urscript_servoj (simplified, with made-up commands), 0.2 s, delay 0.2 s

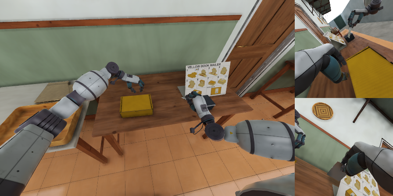R joints 53 81 -79 129 -63 -65 126, 591 -355 969, 86 1 -50, 50 0 86, 0, tips 21 51 152, 29 67 154, 6 67 154. L joints 79 25 -58 73 99 -67 -60, 783 -22 915, 0 -22 -97, 2 97 -22, 31, tips 21 -32 153, 30 -83 155, 6 -84 154. Torso joints 494. Base. Head -9 47. Camera 185 -12 1460, 67 -10 -73, -15 -99 0
right: servoj([0.9295, 1.4206, -1.3855, 2.2535, -1.1001, -1.1410, 2.2009])
right: rq_move(255)
right: set_thumb([0.021, 0.051, 0.152])
right: set_index([0.029, 0.067, 0.154])
right: set_middle([0.006, 0.067, 0.154])
left: servoj([1.3731, 0.4380, -1.0079, 1.2763, 1.7258, -1.1737, -1.0483])
left: rq_move(190)
left: set_thumb([0.021, -0.032, 0.153])
left: set_index([0.030, -0.083, 0.155])
left: set_middle([0.006, -0.084, 0.154])
set_torso([0.494])
set_base([0.000, 0.000, 0.0000])
set_head([-0.1503, 0.8217])

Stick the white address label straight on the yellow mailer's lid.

right: servoj([0.9699, 1.1803, -1.3718, 2.2766, -0.9799, -1.2266, 1.9182])
right: set_thumb([0.023, 0.065, 0.147])
right: set_index([0.029, 0.056, 0.149])
right: set_middle([0.006, 0.061, 0.152])
left: servoj([1.3700, 0.4372, -1.0078, 1.2730, 1.7271, -1.1731, -1.0518])
left: rq_move(189)
left: set_index([0.030, -0.084, 0.154])
set_torso([0.495])
set_base([0.000, 0.000, 0.0001])
